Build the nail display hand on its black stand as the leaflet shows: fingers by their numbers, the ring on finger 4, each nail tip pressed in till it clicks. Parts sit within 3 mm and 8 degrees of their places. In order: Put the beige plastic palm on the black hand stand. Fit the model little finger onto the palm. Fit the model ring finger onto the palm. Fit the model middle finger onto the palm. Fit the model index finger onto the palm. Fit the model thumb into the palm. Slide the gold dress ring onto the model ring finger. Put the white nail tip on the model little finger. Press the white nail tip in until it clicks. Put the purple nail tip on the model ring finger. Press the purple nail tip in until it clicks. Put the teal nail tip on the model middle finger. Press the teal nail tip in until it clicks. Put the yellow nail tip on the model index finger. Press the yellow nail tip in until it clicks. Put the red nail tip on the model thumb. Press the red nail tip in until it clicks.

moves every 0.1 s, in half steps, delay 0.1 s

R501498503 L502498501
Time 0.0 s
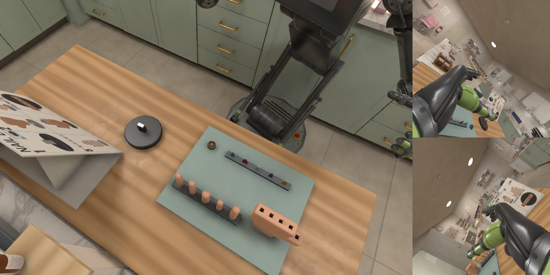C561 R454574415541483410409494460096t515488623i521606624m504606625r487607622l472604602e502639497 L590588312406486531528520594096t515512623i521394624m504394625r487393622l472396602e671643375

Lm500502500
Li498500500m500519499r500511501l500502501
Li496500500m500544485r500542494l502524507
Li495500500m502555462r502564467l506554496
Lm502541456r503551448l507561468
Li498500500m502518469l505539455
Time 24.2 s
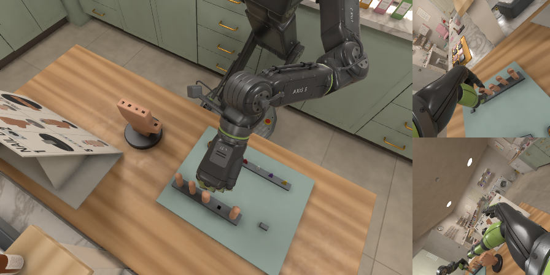C561 R412574433545483412411494456096t515488623i521606624m504606625r487607622l472604602e457639518 L502627297507600496553500585003t515466624i516441625m507455562r490458556l478459551e579597352

L442456581501498498500
L439458579503496499500
L436462576
L432462574500498500500
L430464573500496500500e427476523
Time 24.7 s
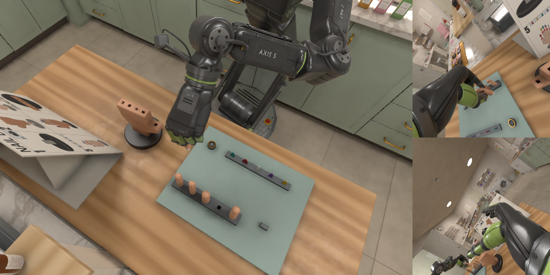C561 R412574433545483412411494456096t515488623i521606624m504606625r487607622l472604602e457639518 L486616318507600496551500586003t515466624i516441625m507455562r490458556l478459551e567594354

L428466573e426468527
L426470569502498501500
L421472565501498503500
L417480560499498502500
L413488554498498499500
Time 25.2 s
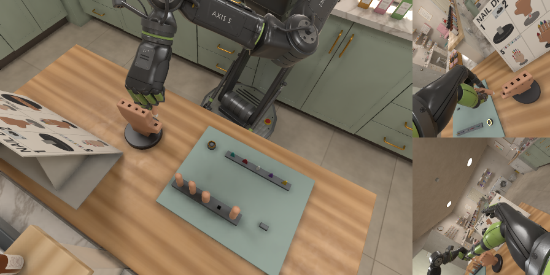C561 R412574433545483412411494456096t515488623i521606624m504606625r487607622l472604602e457639518 L466608337507600497549499587003t515466624i516441625m507455562r490458556l478459551e547587362

L416496547500498500500
L426500536499498502500
L447508524499498502500e452470555
L475514510e481482526
L497514501
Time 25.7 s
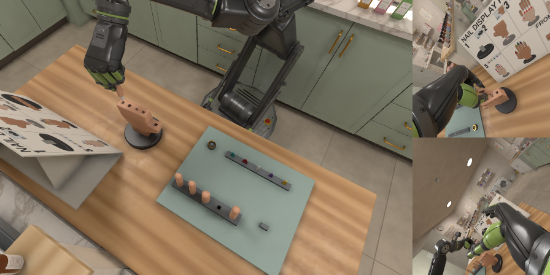C561 R412574434545483412411494456096t515488623i521606624m504606625r487607622l472604602e457639518 L444608349508600497547499588003t515466624i516441625m507455562r490458556l478459551e527579379

hold
hold
hold
hold
L503500499
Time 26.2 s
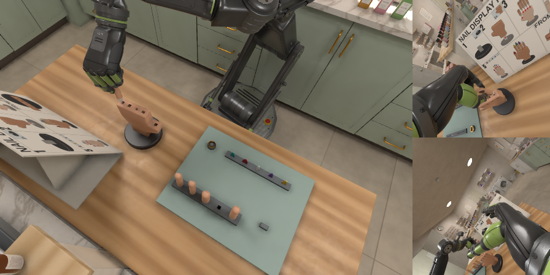C561 R412574433545483412411494456096t515488623i521606624m504606625r487607622l472604602e457639518 L444610349507600497547499588003t515466624i516441625m507455562r490458556l478459551e527579379

L506502496502496501500
L506502496504496500500e495488506
L505500498e498484504
L504500500
L504504500
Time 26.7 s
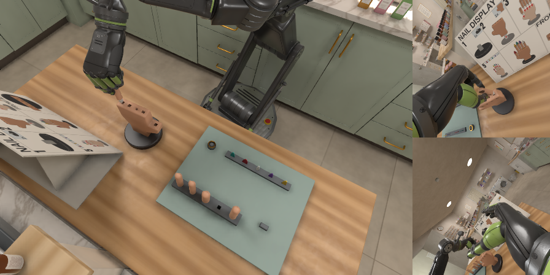C561 R412574433545483412411494456096t515488623i521606624m504606625r487607622l472604602e457639518 L444611348508600499545497589003t515466624i516441625m507455562r490458556l478459551e527577379

L504508500
L504510500
L504512500
L504498500
hold
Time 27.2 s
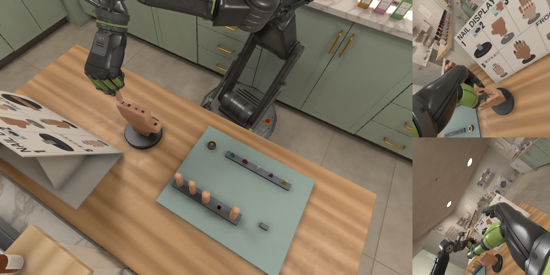C561 R412574434545483412411494456096t515488623i521606624m504606625r487607622l472604602e457639518 L444612348507600499545498589003t515466624i516441625m507455562r490458556l478459551e528578379

hold
hold
hold
Lt503486495i502513495r500499499l500499499
L504496500
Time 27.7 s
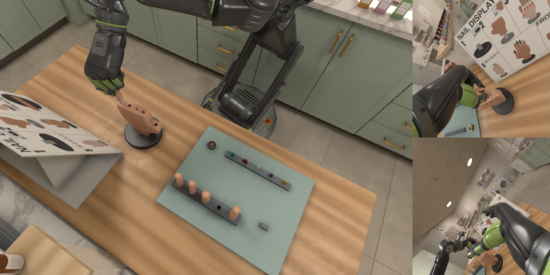C561 R412574433545483412411494456096t515488623i521606624m504606625r487607622l472604602e457639518 L444612348508600499545497589003t515466624i516441625m507455562r490458556l478459551e527578379

L504492500
L504488502
L504488502e500488504
L504490502e496484505
Le496490505
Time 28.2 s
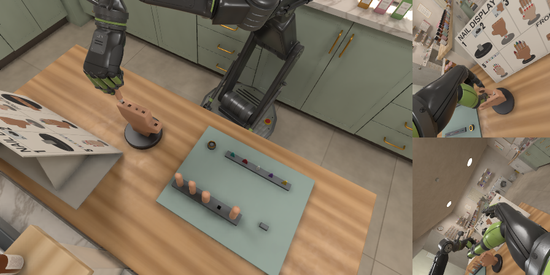C561 R412574434545483412411494456096t515488623i521606624m504606625r487607622l472604602e457639518 L444610348508600499546497589003t516466624i516441625m507455562r490457555l478458551e527577379

hold
hold
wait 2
L507496499
hold
L507498499
